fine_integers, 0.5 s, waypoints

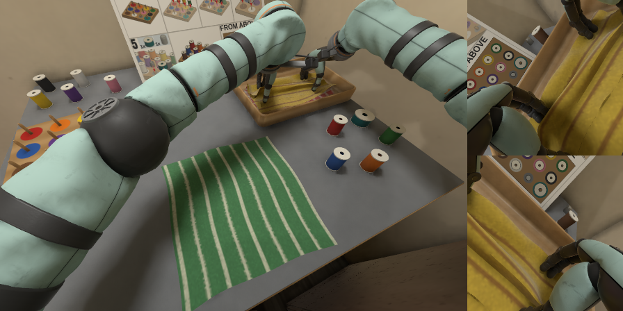R 805 -228 19, 0 0 -100, 97 24 0, 50, tips 13 8 104, 18 71 105, 4 71 105. L 750 -86 21, 0 0 -100, -100 -3 0, 50, tips 13 -8 104, 18 -70 106, 4 -71 105. Base. Head 0 28. Camera 304 -2 315, 60 0 -80, 0 -100 0
80485,-22805,1897,19357,24697,-48,5016,1276,810,10421,1759,7064,10516,385,7107,10520,74955,-8565,2051,-22526,21844,-44,4988,1277,-787,10433,1783,-7001,10569,350,-7069,10511,0,0,0,-3,4888

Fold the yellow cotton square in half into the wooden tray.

80456,-22794,1711,19332,24699,-2,5186,1278,696,10440,1758,7171,10515,382,7090,10518,74993,-8442,1587,-22549,21804,-39,5202,1294,-771,10431,1786,-7151,10468,346,-7129,10595,7,-5,0,-3,4969
